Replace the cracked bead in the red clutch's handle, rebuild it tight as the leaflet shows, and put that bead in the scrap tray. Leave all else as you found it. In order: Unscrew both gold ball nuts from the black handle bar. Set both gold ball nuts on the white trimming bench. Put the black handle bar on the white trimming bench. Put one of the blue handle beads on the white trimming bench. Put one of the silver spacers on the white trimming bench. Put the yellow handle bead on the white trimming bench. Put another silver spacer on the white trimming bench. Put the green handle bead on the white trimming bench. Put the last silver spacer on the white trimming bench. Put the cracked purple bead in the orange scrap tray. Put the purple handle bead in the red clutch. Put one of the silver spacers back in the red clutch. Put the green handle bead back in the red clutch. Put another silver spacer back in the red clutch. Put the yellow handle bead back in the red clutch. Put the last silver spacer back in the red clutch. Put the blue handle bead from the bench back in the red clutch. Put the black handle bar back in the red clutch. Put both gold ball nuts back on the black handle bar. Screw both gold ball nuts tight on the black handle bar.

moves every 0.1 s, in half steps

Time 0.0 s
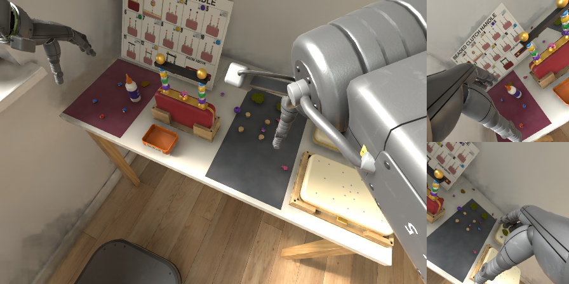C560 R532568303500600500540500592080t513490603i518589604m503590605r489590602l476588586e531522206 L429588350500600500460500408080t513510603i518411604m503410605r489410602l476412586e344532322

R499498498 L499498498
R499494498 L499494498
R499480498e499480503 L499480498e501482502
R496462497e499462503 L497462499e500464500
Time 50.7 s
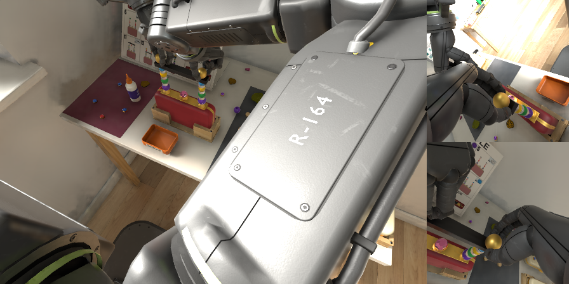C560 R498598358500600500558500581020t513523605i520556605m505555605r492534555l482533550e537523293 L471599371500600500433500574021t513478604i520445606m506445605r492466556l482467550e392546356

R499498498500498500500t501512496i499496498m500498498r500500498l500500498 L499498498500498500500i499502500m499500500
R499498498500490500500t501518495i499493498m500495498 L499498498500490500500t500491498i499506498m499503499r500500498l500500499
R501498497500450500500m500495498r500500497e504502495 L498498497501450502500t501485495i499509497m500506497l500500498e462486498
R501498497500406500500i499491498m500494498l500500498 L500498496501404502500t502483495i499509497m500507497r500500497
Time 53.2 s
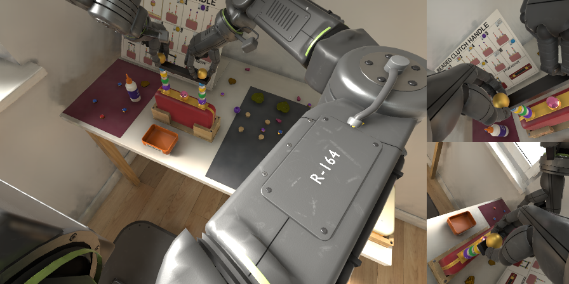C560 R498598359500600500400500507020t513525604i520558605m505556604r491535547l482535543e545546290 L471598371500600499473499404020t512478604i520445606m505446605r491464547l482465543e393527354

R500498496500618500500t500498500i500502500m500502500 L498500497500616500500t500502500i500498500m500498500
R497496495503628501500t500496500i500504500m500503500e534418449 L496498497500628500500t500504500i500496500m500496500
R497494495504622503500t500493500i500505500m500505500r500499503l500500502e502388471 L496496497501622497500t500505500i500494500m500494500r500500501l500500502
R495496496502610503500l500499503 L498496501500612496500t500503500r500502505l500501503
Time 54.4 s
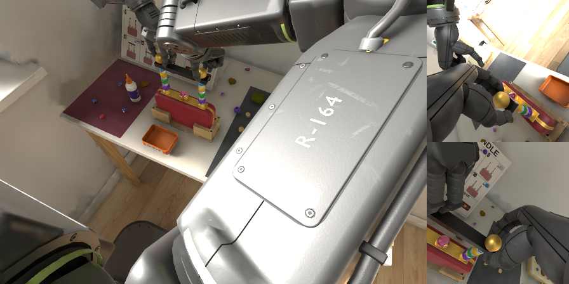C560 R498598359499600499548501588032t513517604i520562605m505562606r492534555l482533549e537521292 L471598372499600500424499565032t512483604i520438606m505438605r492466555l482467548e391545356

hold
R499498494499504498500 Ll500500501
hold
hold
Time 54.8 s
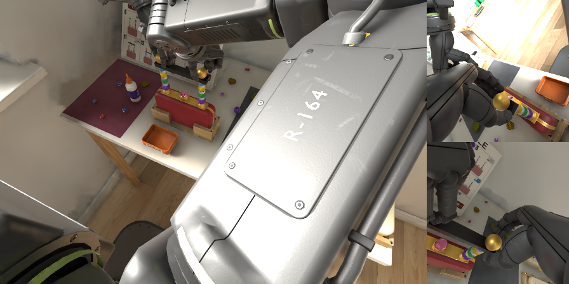C560 R498598358500600500560500580032t513517604i520562605m505562606r492534555l482533550e535521293 L471598371500600500435500576032t512483604i520438606m505438605r492466555l482467550e393546356

Rt500504501i500494500m500494500 L500500500500498500500t500495500i500506499m500504500
R501500497 L500500500500496500500
R501500497500498500500t500504500i500494500m500494500 Li500506500m500504500l501500500
Rt500505500i500496500m500496500 Lt500496500i500504500m501504500
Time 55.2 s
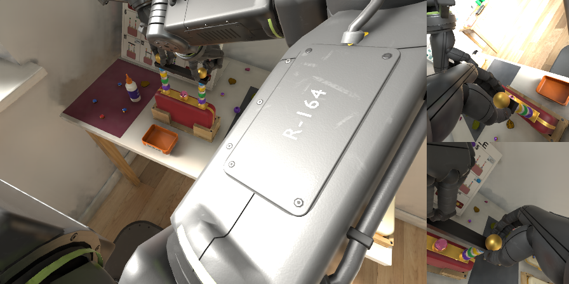C560 R498598358500600500560500580023t513521605i520556606m505556606r492534555l482533550e535521293 L471598371500600500433500575023t513479604i520444605m505442605r492466555l482467550e392546356

R501498497500496500500t500506499i499497499m500497499 L498498497500498500500t500496500m501504500
Rt501512497i499494498m500495498r500500498l500500498 L498498497500496500500t501495499m500501500
R501498497500496500500t501518494i499491497m500492496 Lt501491498i499504499m500502499r500500497l500500498
R499498498500490500500r500500497 L501500497500488500500t501493498i499503499
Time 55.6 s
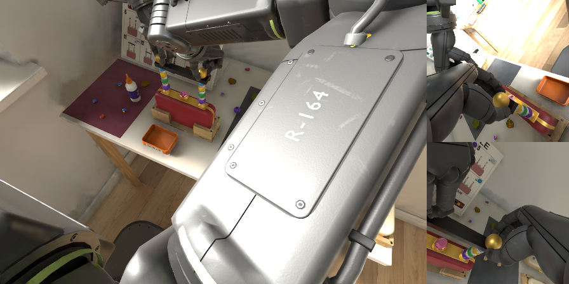C560 R498598358500600500558500581017t513524604i520555605m505553605r492534554l482533549e536521293 L471598371500600500432500573019t512476604i520445605m505444605r492466555l482467549e392546356

R499498498500450500500t501517494i498490497m500492497l501500498e529496475 L501500497501450502500t501492498i499504499m500503499e464486497
R501498497500406500500r500500498 L500498496501406502500t501490497i499505498m500504498r500500498l501500498
R500498496500376500500r500500498l500500498e560500444 L500498496500376500500r500500498e424448487
R501498493501368502500t502516495r500500498l500500498 L500498496501368497500t502487496i499506498m499504498r500500498l501500498
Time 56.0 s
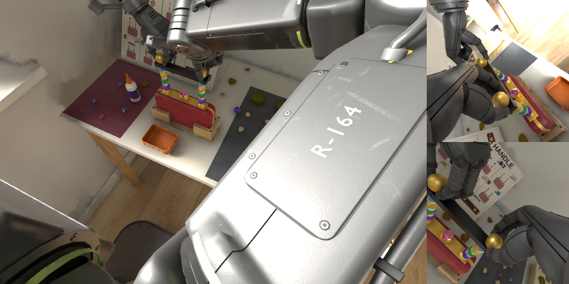C560 R498599358501600499518501598016t513525604i520555605m506553605r492534551l483533546e542521287 L470599371498600500407498537017t512476604i520445605m506446604r492466552l483467547e383542355

R502498495501376502500 L500496496500378496500t503486495i499507498r500500498l500500498
R502498499502388503500m499492497r500500498l500500498e534528474 L500496496500390496500t502485495i499508498r500500498
R502498499504396503500 L502496495499398498500t502484495i498509498m500505499r500500498l500500498e508458493
R502498499501394502500 L503496494500394500500r500499498e513496502
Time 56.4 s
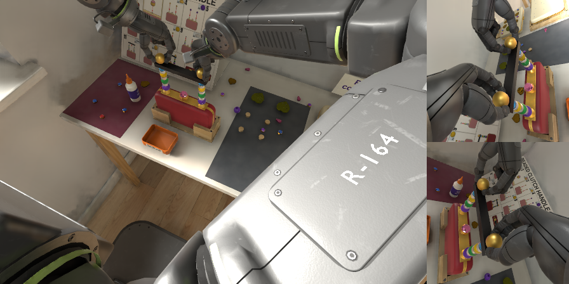C560 R498598358501600499451501587016t514525604i519555605m505553605r492534549l482533544e549525282 L470599371499600499405499470016t512475604i520445605m505446604r492466549l482467544e379528353

R503498498501386502500t500514495m500493497r500501499l500501499 L503496498502384499500
R501498497499374503500 L504498500503374498500
R501498497499364503500t499514496m500494498r500501499 L503498501503364498500e585494510
R500498496498382505500i499489497l500501499 L502498499503382498500i499510497r500499499l500499500e591478504
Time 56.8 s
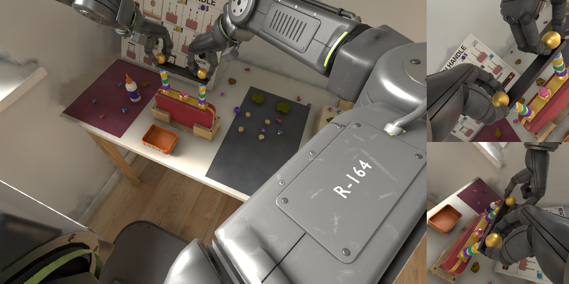C560 R498598359502600500406502534016t514525604i520556605m505553605r492535548l482534543e549542286 L470598371500600498448499415016t512475604i520445605m505447604r492465548l482467544e386530354

R499498494498426505500m500493497r500501499 L502498499503424501500
hold
R499498494500490500500t500512496i499492498m500494497
Rt501511497m500495498r499501499
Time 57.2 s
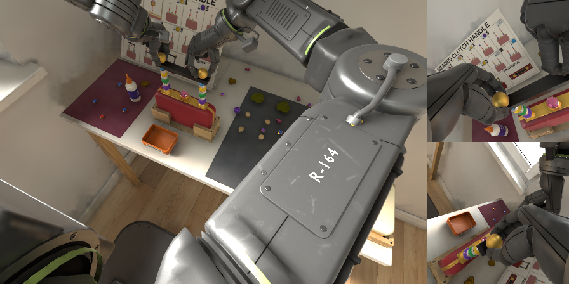C560 R498598359500600500400500502017t512525604i520555605m505554605r492535547l482535543e544546291 L471598371501600500478500403016t511475604i521446605m505447604r492464547l482466543e394527354

Rt502510497
Rt501507498i500495499m500496499 Lt503488497i498506498m500503499l500499500
Rt500503500i500498500m500499500r501500500 Lt501496499i499502499m500501499l500499500
R502498495500510500500t500499500i500501500m500501500 L499498498500510500500t500501500i500499500m500499500l500501500
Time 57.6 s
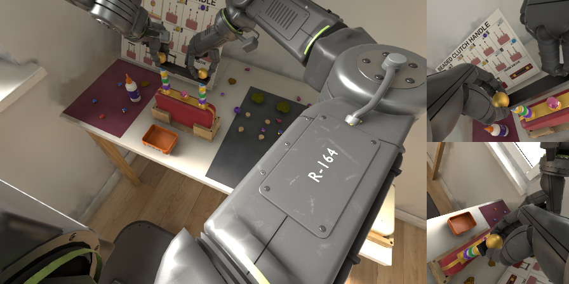C560 R498598359500600500400500501018t512524604i520555606m505554605r491536547l482535542e544546291 L471598371500600500478500402017t511476604i520446605m505447604r492464547l482465543e394527354

R502500495501552497500t500499500e527482471 L499500498500550500500t500501500l500501500
R503500496501598497500t500498500i500502500m500502500 L498500497500596500500t500501500i500498500m500498500e435502495
R500498496500624500500t500498500i500502500m500502500 L498498497500622500500t500502500i500497500m500497500
R497496495502628503500t500494500i500505500m500505500r500499501l500500501 L498498497500628500500t500505500i500494500m500494500r500501501l500500501
